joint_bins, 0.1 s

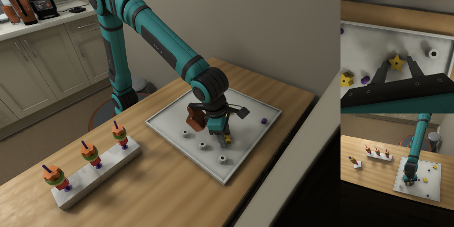R joints -3 7 105 11 49 150, 774 69 25, 31 16 -94, 46 -89 0, 52. Camera 974 -306 540, -58 42 -70, 63 77 -6

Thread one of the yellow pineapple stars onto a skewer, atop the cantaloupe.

128 128 128 128 128 128 114
